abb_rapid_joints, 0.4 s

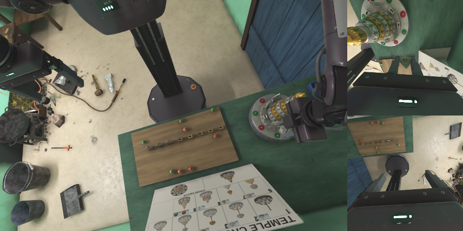R joints 159 45 -125 125 -81 46 159, 363 -199 456, 0 0 -100, 0 -100 0, 110. L joints 104 43 -127 66 -67 28 13, 573 360 207, -3 -14 -99, 98 -18 0, 30. Torso joints 871. Base. Camera 640 101 778, -35 -10 -93, 23 95 -19
T_ROB_R: MoveAbsJ [158.7,45.1,-125.4,125.3,-80.6,46.4,159.0], vmax, fine, tool0;
T_ROB_R: g_MoveTo 110.0;
T_ROB_L: MoveAbsJ [104.2,43.3,-127.2,65.8,-66.5,28.4,13.4], vmax, fine, tool0;
T_ROB_L: g_MoveTo 30.3;
Set_torso [870.9];
Set_base [0.0,0.0,0.0];

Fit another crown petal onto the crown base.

T_ROB_L: MoveAbsJ [101.4,40.9,-133.1,51.4,-68.3,36.2,-15.8], vmax, fine, tool0;
T_ROB_L: g_MoveTo 0.2;
Set_base [0.1,0.0,0.0];
